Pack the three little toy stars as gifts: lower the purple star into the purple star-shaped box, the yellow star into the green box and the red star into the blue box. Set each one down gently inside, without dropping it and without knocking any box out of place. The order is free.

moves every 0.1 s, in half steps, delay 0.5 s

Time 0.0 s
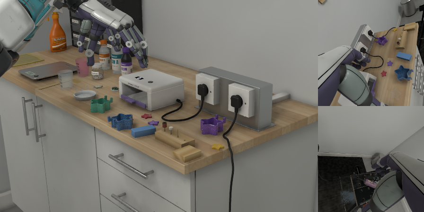C519 R478568521500600500599500488093t515490622i521603619m504605623r487605619l472601598e428545448 L453593653500600500401500512093t515510622i521397619m504395623r487394619l472399598e370600666

hold
Lm500501500
Li498500500m500515501r500508502l500502501
Li496500500m500539494r500536501l501519507
Li495500500m501557477r501558485l504543503
Lm502550466r503560464l509560482
Lm502529471r504537462l509547467
Lr503515473l507525471
Lm501503494l502505487
Li501500500r500501497l502502495
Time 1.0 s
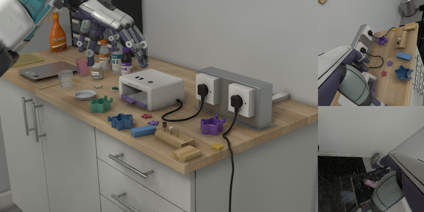C519 R478568521500600500599500488093t515490622i521603619m504605623r487605619l472601598e428545448 L453593653500600500401500512085t515510622i518397619m504423621r487418622l472410604e370600666

Lt502485500i505513504
Lt502484502i505516504
Lt503470503i503514503
Lt504466500i501508501
